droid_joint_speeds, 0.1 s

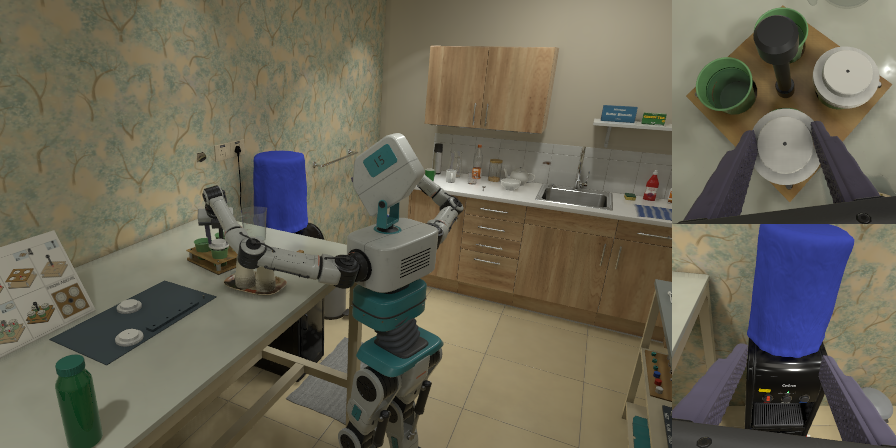R joints 104 74 -65 98 -99 63 17, 599 -394 1331, 90 16 -40, 17 -98 0, 74. L joints 109 52 -82 60 -80 88 -20, 625 379 1198, 42 -27 -86, -53 -85 0, 56. Torso joints 396. Base. Camera -993 1274 1920, 68 -65 -34, -69 -73 2

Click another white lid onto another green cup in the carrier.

[0.00, 0.00, 0.00, 0.00, 0.00, 0.00, 0.00, 0.42, -0.13, 0.06, -0.01, 0.14, -0.01, -0.14, 0.05, 0.64, 0.000, 0.000, 0.000, 0.00]
